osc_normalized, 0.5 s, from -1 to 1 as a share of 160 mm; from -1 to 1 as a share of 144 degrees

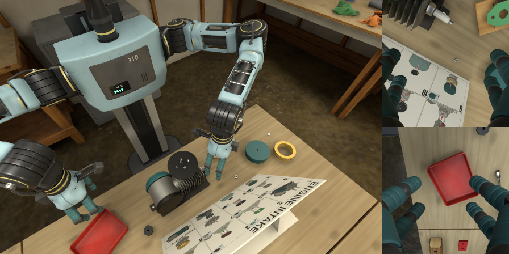R 411 -264 216, 0 0 -100, 100 0 0, 54, tips 18 -35 131, 19 35 131, -19 34 131, -19 -35 131. L 487 121 153, 0 0 -100, -51 86 0, 101, tips 19 59 131, 19 -58 131, -19 -59 131, -19 58 131. Base. Camera 706 -87 723, -54 28 -79, 54 84 -7

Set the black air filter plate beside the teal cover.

[0.000, -0.002, -0.001, 0.000, 0.000, 0.000, 0.04, 0.000, 0.000, 0.000, 0.000, 0.000, 0.000, 0.000, 0.000, 0.000, 0.000, 0.000, 0.000, -0.134, -0.375, 0.357, 0.000, 0.000, 0.217, -0.82, 0.000, 0.000, 0.000, 0.000, 0.000, 0.000, 0.000, 0.000, 0.000, 0.000, 0.000, 0.000, 0.000, 0.000, 0.000]
